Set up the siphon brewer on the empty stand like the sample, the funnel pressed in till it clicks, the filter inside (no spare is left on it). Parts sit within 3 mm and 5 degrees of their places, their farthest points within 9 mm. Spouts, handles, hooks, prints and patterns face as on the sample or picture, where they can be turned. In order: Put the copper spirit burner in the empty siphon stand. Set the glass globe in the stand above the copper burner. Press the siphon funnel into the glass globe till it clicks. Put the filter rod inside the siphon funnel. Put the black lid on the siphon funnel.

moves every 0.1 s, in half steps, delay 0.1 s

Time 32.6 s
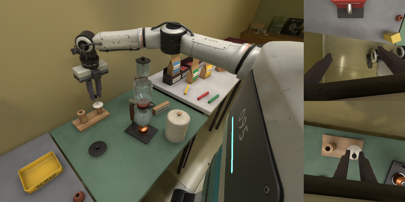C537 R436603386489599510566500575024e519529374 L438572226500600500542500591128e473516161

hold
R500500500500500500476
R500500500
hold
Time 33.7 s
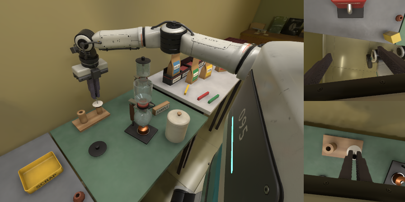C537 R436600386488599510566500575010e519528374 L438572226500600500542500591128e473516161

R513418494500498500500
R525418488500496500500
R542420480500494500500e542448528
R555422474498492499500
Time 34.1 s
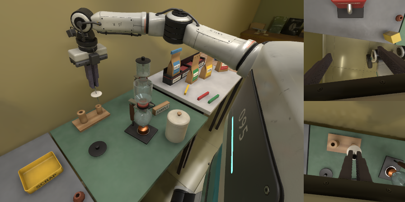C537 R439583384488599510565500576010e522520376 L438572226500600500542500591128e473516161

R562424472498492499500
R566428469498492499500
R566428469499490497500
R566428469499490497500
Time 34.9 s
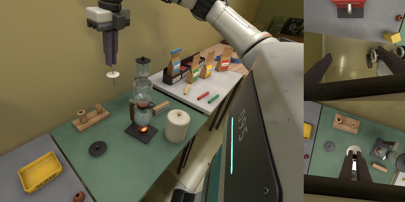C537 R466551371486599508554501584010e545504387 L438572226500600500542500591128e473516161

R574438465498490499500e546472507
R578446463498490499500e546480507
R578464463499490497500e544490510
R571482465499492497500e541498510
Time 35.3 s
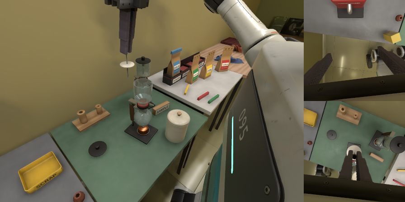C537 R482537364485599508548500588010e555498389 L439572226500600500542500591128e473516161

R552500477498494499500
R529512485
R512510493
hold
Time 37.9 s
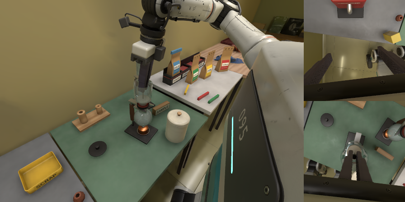C537 R494570358486599506543500590018e564512397 L438572226500600500542500591128e473516161

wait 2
R500494500
R503482499
R506464499
R508448496e504476493
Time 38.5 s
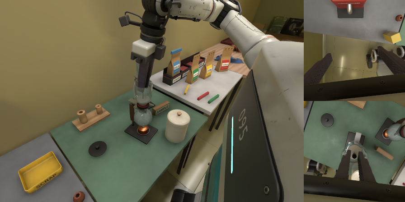C537 R494568358486599506543500590020e564512397 L438572226500600500542500591128e473516161

R498448489500502500500e493470488
R477460480
R453480469502504501500
R431496459503508502500
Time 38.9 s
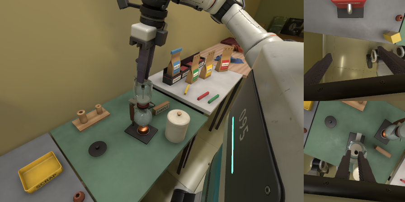C537 R493558355486599507544501590020e562506394 L439572226500600500542500591128e473516161

R421518453502510504515
R426544453502510504500
R434564461502510504522e434506469
R443578467501510506500e443516474
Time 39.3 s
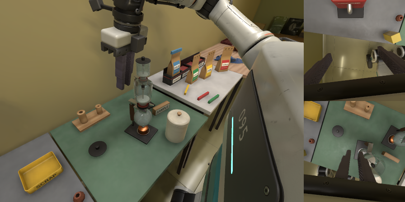C537 R477562346485598510550499586022e545503387 L438572226500600500542501591128e473516161

R449586471501510506500e448524477
R454588472501510506500
R457590474501510506500
R458590477502508504500
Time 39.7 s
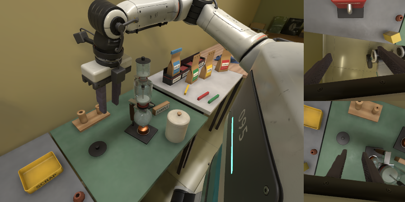C537 R466580339483598513557499582042e532508381 L438572226500600500542501591128e473516161

R458592477502508504500
R459592478502508504500
R463590483501508506500
R467584488501508506500
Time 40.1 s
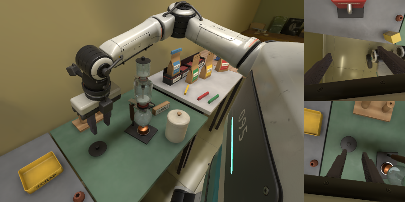C537 R456600334482597516562499578042e521517374 L438572226500600500542501591128e473516161

R476570493
R485546497
R493526500
hold
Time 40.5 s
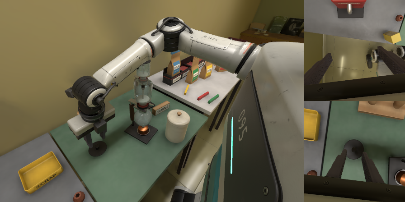C537 R451615332481597517565500576042e515526370 L438572226500600500542500591128e473516161

hold
hold
hold
R499510502500502500500
R495522504
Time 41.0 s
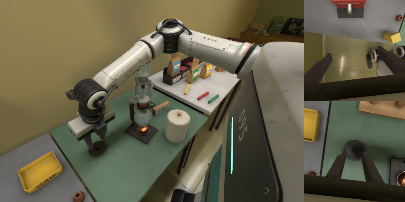C537 R451616332480597517565500576042e515527370 L438572226500600500542500591128e473516161

R493536507
R490544508500500500486e493522493
R493540507e494518494
R495526504e496510495
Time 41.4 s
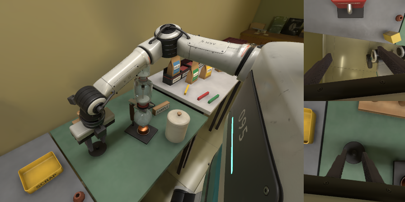C537 R449623334481597517566500575042e514531369 L438572226500600500542500591128e473516161

R499514502
hold
hold
R500498500500500500472
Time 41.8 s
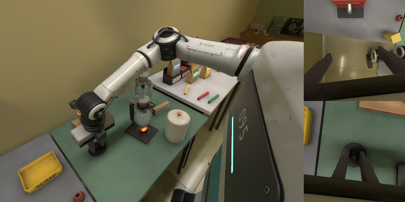C537 R448627334481597517566500575028e514532368 L438572226500600500542500591128e473516161

hold
hold
hold
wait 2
R500486500
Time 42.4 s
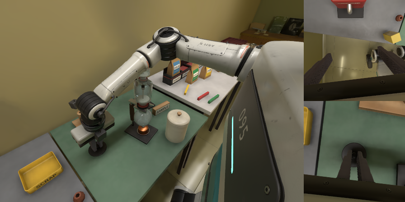C537 R448627334481597517566500575015e514532368 L438572226500600500542500591128e473516161

R500468500
R507440504500498500500
R513418509500496500500
R523404513500494500500
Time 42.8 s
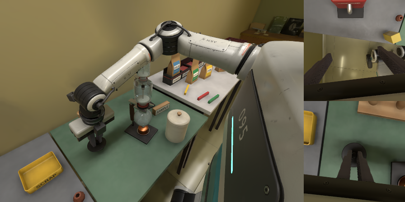C537 R449617335480597517565500576015e515528370 L438572226500600500542500591128e473516161

R532400517501494498500
R536400519501492498500
R537400520501492498500
R539402521498492499500
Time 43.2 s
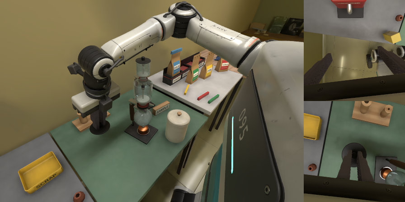C537 R456595338479596516561500580015e523516376 L438572226500600500542500591128e473516161

R541402522498492499500
R542404523501490498500e553456521
R544404524501490498500e554460519
R547406526501490498500e557464519
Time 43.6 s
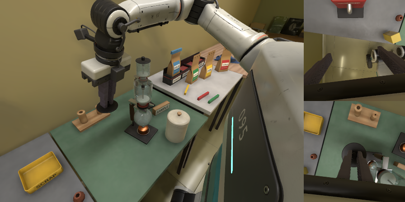C537 R465573343478596514555500584015e535506383 L438572226500600500542500591128e473516161

R552412530501490498500
R564430533501492498500
R577448539500492500500
R584474544498490499500
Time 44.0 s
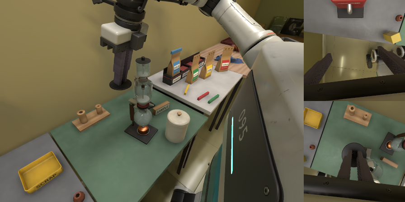C537 R478556350477596513549500587015e549501388 L438572226500600500542500591128e473516161

R581498541499492497500
R555512529
R531518515501498498500
R513514506
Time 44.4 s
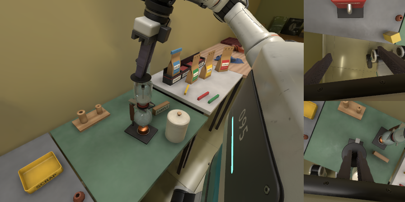C537 R493555357476596511544500590015e566506395 L439572226500600500542500591128e473516161

hold
hold
hold
R500510500
R500518500501500498500
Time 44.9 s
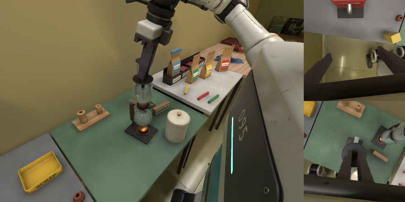C537 R494557358477597512544500590015e567507395 L438572226500600500542500591128e473516161

R500520500
R500516500e504498501
Re506498502
R500502500
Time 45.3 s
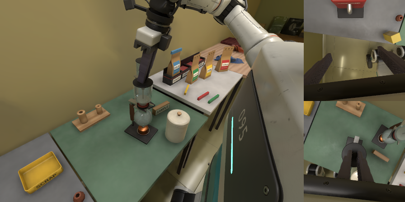C537 R494561358478597512544499590015e567507396 L438572226500600500542500591128e473516161

hold
hold
R500500500500500500515
hold
hold
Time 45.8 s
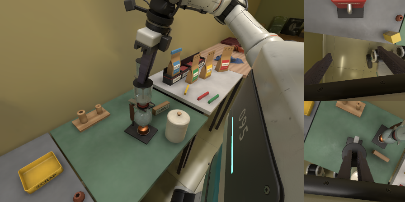C537 R494561358477597512544499590015e567508396 L438572226500600500542500591128e473516161

hold
R500498500500500500513
R504488498
R507474493500500500536
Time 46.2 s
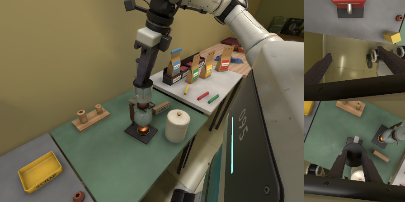C537 R494561358477597512544499590043e567508396 L438572226500600500542500591128e473516161

R517452482
R528434473500500500540
R537432462500500500537
R538442458500500500528e507464483
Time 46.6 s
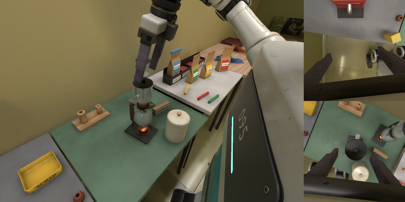C537 R498551354477597512544499590100e568504394 L438572226500600500542500591128e473516161

R530464462e504470486
R520484473
R510496488
hold
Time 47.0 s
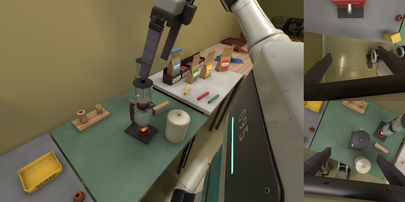C537 R504542346477597512544499590128e569498391 L438572226500600500542500591128e473516161

hold
hold
hold
hold
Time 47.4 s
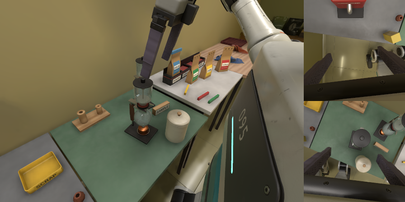C537 R505542346477597512544499590128e569498391 L438572226500600500542500591128e473516161

hold
hold
hold
hold
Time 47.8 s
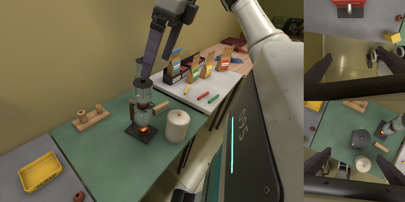C537 R505542346477597512544499590128e569498391 L438572226500600500542500591128e473516161

done
